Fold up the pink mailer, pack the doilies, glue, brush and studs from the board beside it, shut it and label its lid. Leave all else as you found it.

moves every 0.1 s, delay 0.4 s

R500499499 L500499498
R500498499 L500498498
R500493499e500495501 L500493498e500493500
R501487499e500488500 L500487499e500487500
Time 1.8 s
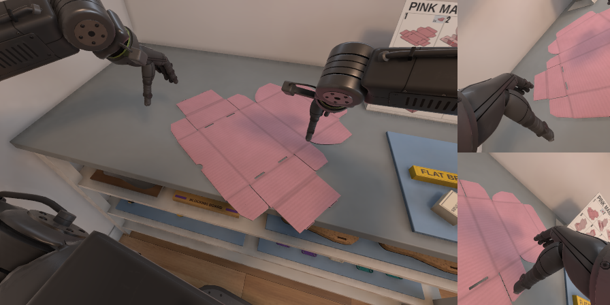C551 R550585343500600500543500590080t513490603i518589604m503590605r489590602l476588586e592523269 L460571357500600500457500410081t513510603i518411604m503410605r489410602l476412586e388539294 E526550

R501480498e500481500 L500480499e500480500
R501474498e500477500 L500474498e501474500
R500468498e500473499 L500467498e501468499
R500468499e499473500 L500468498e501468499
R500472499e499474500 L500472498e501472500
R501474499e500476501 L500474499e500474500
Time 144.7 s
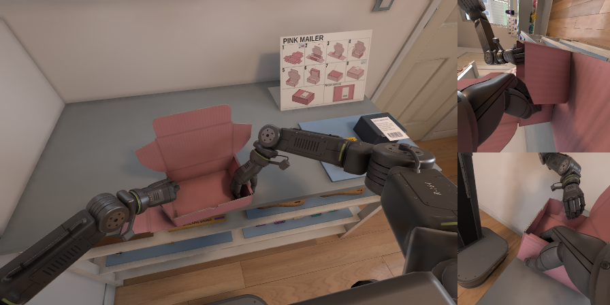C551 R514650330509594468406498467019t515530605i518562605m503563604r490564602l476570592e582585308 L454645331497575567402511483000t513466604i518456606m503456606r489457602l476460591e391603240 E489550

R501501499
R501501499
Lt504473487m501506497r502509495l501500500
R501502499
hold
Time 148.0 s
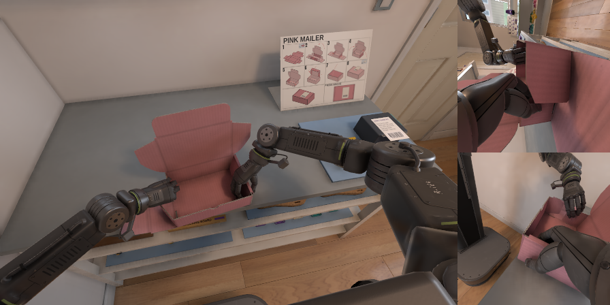C551 R515650330511594467405500468015t513531604i518558604m504560605r490560602l477559592e582584308 L455645330497575566402512483000t513466604i518456606m504456606r489457602l477460591e391603239 E489550

R501499498504502506500r500498500
R501498498504501506500t502527486i499487496m500496499r500498500l501498500
R500498499503501505500r500497500
Rt502525487i499487496m500496499
Ri500488496m500497499r500498500l501499500
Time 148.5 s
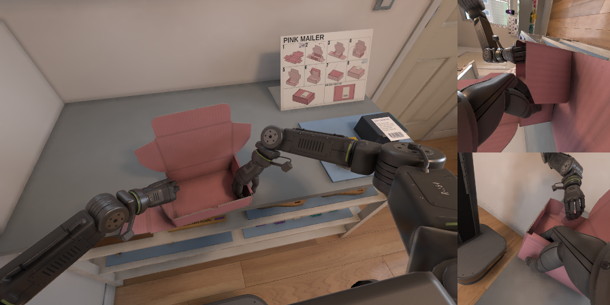C551 R515650329507596473406498467010t514533603i518556604m504557604r490557601l476558592e585583306 L454645330497575566402511483000t512466604i518456606m504457606r489457602l477460591e391603238 E489550

Ri500487496m500497499r500497500l501499500
Rt502524487m500496499
Rl500499500
Rr500497499
Rl500499500
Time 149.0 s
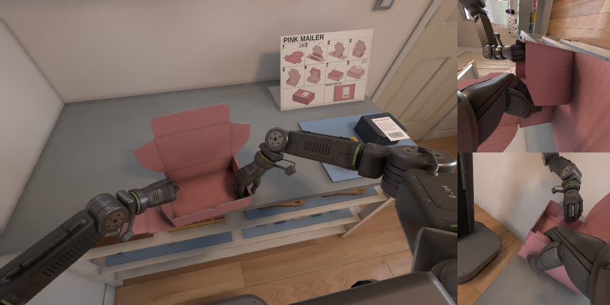C551 R515650329502597477406494467004t514537602i517554604m504554603r490555602l476556592e588583304 L454645330497575566402511483000t513466604i518456606m504457606r489458601l477460591e391603238 E489550

R499499500497501499500t500520490i500490496m500498499
R499500500493501496500t500516492i500492497m500499499
R499502501490501495500t499514494i500493498r500498500
R499504501489500494500t499512495i500495499m500501500r500499500
R499506500489500494500t500512495i500496499
R499508500490500495500t501512495i500497499
R500511500492501496500i500498499r500499500
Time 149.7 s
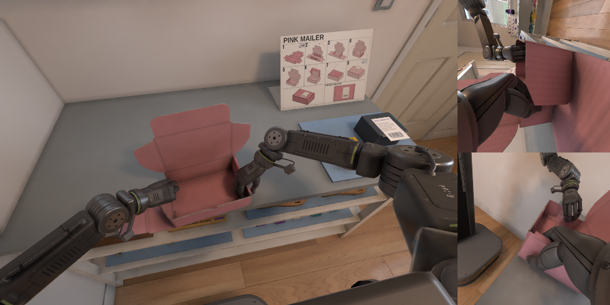C551 R515650329504596474405495468005t514536603i518553604m504554603r489553602l477554592e587584305 L454645330497575566402511483000t513466604i518456606m504457606r489458601l477460591e391603238 E489550

R501513500t502514494i500498499
R501515500t502514495m500501501
R501517499r500499500
R501517499 Lt505472485m500506496
R501501501499500500500 L500501502
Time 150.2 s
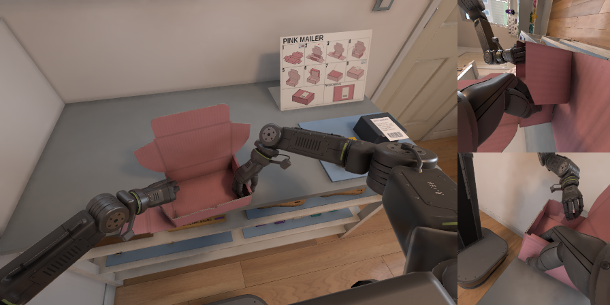C551 R515650331508594467406497467007t512533604i518551604m504555603r489552602l476554592e582584308 L454645331497575567402511483000t513466604i518456606m504457606r489458601l477460591e391603239 E489550

R501500501r500501500
hold
Rt499512495 L501500500500500500500
Rr500499500
Rt499508498
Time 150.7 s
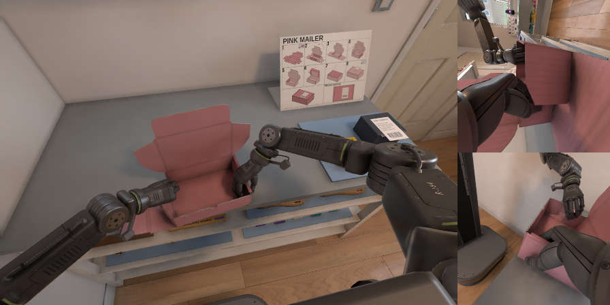C551 R515650331508595471406498466007t515533604i518552604m504556604r489551602l476554592e582584308 L454645331497575567402511483000t513466604i518456606m504457605r489458601l477460591e391603240 E489550

Rt500502499i500499500r500499500
R500500499t501500500i500501500m500501500r500501500l500501500
R500500499t500499499i500502500m500502500r500502500l500502500
R499499500500501500500t500499499i500503500m500503500r500504500l500503500
R498499504507500502500t500499499i500503500m500503500r500504500l500503500
R496499508514500504500t500497500i500503500m500503500r500504500l500503500
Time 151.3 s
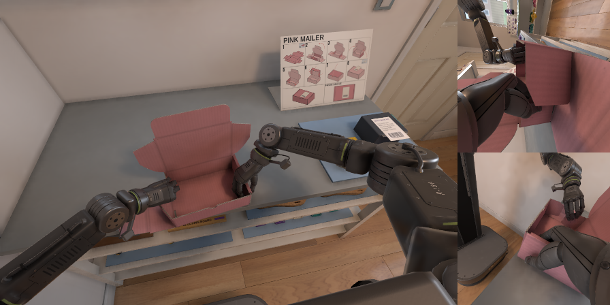C551 R515650330509595470406498466008t515533605i518552604m504556604r489552602l477554592e583584307 L454645330497575566402511483000t513466604i518456606m504457605r489458601l477460591e391603239 E489550

R495500510519499506500i500501500m500501500
R495500510521499507500i500499500m500499500
R496500510522499507500t499496500m500497500l500501500
R496500510522499507500t499495500e513496494
R497501509522498506500t499494500i500501501
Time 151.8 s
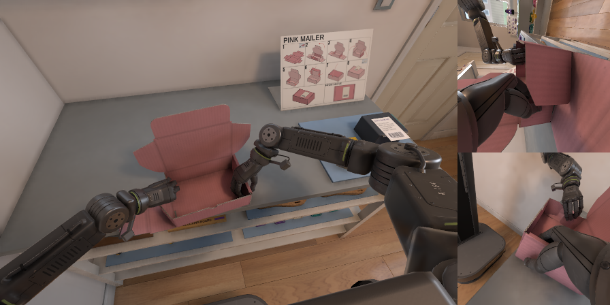C551 R514650332507597476406498466015t515530604i518556604m504559604r489556602l477558592e584584307 L454645330497575566402511483000t513466604i518456606m504457605r489458601l477460591e391603238 E489550

R496501509522498506500t499496500i500502501m500500501
R497502508522498506500
R497501508520499506500t499499500
R498500505514499504500
R499500502
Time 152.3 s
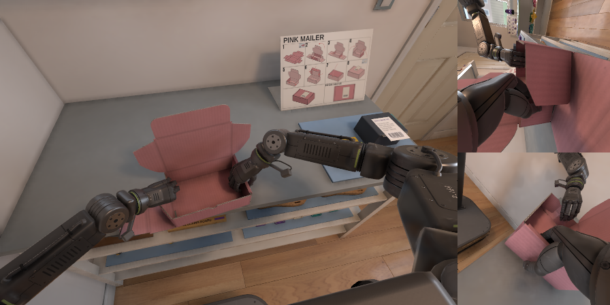C551 R511650338497600509407501464021t514523604i518556605m504557604r489558602l477559592e590583303 L454645330497575566402511483000t513466604i518456606m504457605r489458601l477460591e391603238 E489550

hold
hold
Ri500501500
hold
hold
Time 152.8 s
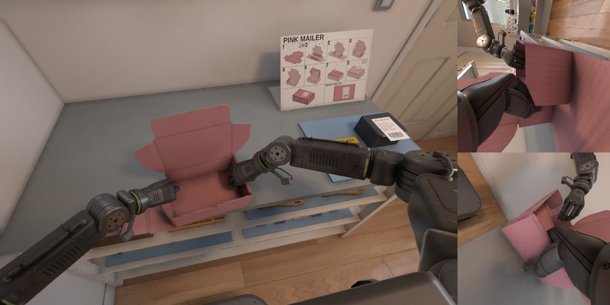C551 R510651341491595530407503463023t513522604i518557605m504557605r489558602l477559592e593583301 L454645330497575566402511483000t513466604i518456606m504457605r489458601l477460591e391603238 E489550

R500499499
R500498498 Lt504473486i498521489
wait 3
R500500499t500501500m500499500r500499500l500499500
Rt500504500i500496500m500495500r500495500l500495500 Lt503479491i499516493m500505498r501505498
R501501499m500495500 Lt501492497i500506498m500502499r501502499
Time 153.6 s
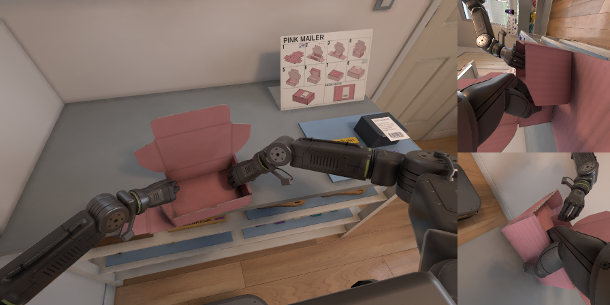C551 R510650341491595530407503463023t513522604i518558605m504557605r489558602l476559592e593583301 L454645330497575566402511483000t513466604i518456606m504457605r489458601l477460591e391603238 E489550

R501501499t500504500i500496500m500494500r500495500l500495500 Lt500501500i501500500m500499500r500499500
Rt500504500i500496500m500494500r500495500l501495500 Lt500501500i501499500m500499500r500499500l500498500
R500501499i500496500m500494500r500495500l501495500 Lt500501500i500498500m500498500r500498500l500497500
Rt500504500i500496500m500494499r500495500l500495500 Lt500502500i500498500m500497500r500497500l499497500
R500501499500501500500t500504500i500496500m500500499r500495500l500495500 L500497498l500498500
Rt500499500i500496500r500495500l500495500 L500486495t500507500i500491500m500492500r500493500l499490500
Ri500495500r500495500l500495500 L500473490t500512500i500487500m500489500r500491500l500484501
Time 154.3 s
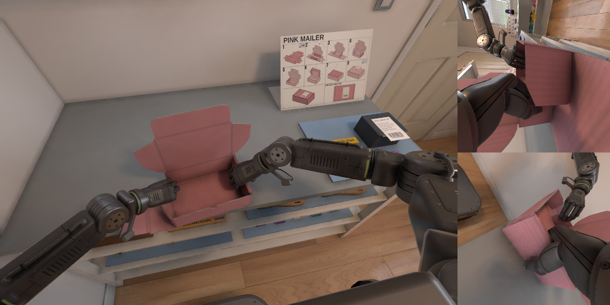C551 R510651341491595530407503463011t513527604i518552605m504550606r489551602l477552592e593583301 L454645330497575566402511483001t512469605i518454606m504455606r489456602l477459591e391603238 E489550

Rt500502499i500499500r500499499l500498500 L500468486497499499500i500488500m499489500r500488500
Rt501516495i499496498m500497499r501498499 L500469482494498498500t500506500i500494499l500491501
Rt503528489i499491496m500493498r501497499 L502477477489497496500r500494500l500494500
Rt504533484i499485493m500491497r501496498 L502484473484496495500
Rt504530485r501494497l501498499 L503491471481496494500
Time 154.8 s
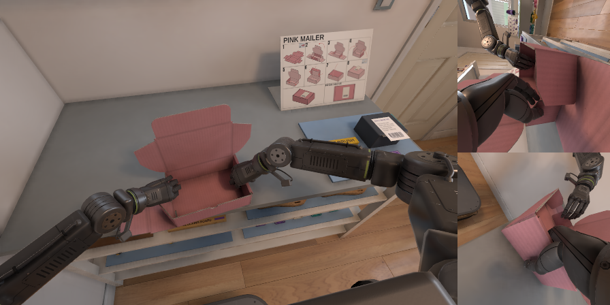C551 R510651341491595530407503464009t513526605i518547606m504549605r489545603l477545592e593583301 L454640328497575566402511483020t512477605i518444606m504445606r489447602l476446592e390602237 E489550

Ri498483492m500492496 L502496471480496494500
Rt503530484r501495498 L502504476483496494500
Rl500499500 L502512482486497495500
Rm501494497 L504519491
L507521499
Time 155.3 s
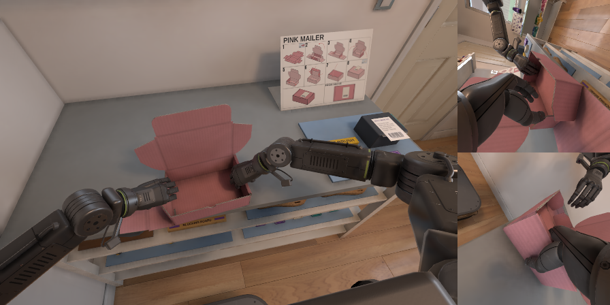C551 R510651341491595530407503464003t514531604i521547605m503546605r489545602l477544591e593583301 L455633317500588548404514475028t512481605i518441605m503441606r489440602l476438592e386597234 E489550

L512516507
L516509512
Ri492483491l501499500 L521503513
L522498512
L516487508
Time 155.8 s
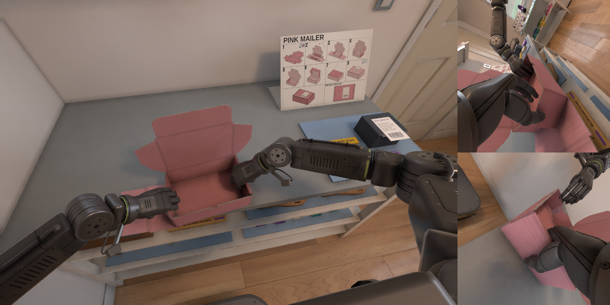C551 R510651341491595531407503464003t516530605i524546605m504546604r490545602l477544592e593583301 L457640313503593537406515470028t512481605i518441605m503441606r489440602l476438592e387599234 E489550

R500500499t501531484i497483492l502498499 L505475503500499500500t501498500i500501500m500501500r500501500l501501500
L491469499500498498500
L478469497500495495500
Rt501530484i500484492m500493496l500499499 L462475495499492490500l500501500
L450481493499489487500
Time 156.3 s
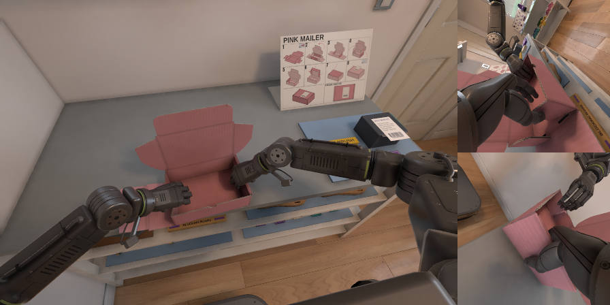C551 R510651341491595530407503464003t514531604i518547605m504546604r490545602l478544592e593583301 L464637317502593537406514470028t512482605i518441605m503441606r489440602l476438592e392604240 E489550

Ri500482492m501492496l499501500 L442486492498488485500
Ri496480490 L440490492498486484500
L443494492498485484500e480462464
Rt501528485i501482492 L447499493498484485500
L452503493497484485500
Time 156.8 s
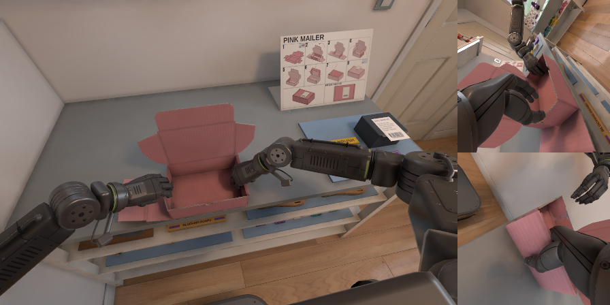C551 R510651341491595530407503464003t515532604i519548605m503546604r490544602l478543591e594583301 L449627316511593537412526460025t513480605i518442605m503442606r489441602l477439592e382592231 E489550

L456507493496483486500
Rt499529485i497480491 L460510492496483486500
L464511492496483487500
L475508494497488491500
L486505496
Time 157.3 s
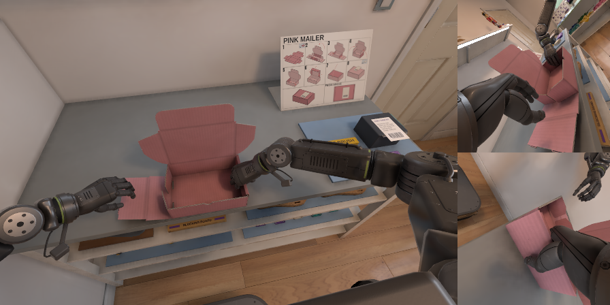C551 R510651341491595530407503464003t515532604i520548605m504546604r490544602l478544591e594583301 L430627313522590536428541443025t513480605i518442605m503442606r489441602l477439592e376581219 E489550

hold
hold
hold
hold
Rt499528485i500481491
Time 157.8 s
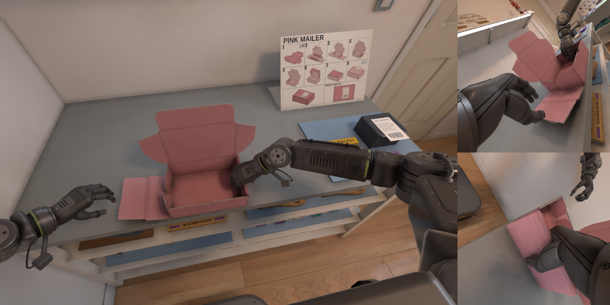C551 R510651341491595530407503464003t514532604i516548606m504546605r490544602l478544591e594583301 L419630311529588537446547430025t513480605i518442605m503442606r489441602l477439592e377579212 E489550

hold
L501499498
L502498498
hold
L501499499
Rt498528486
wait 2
R500502499499500500500 L488513513501504499500t500495500i500504500m500506500r500504500l500505500
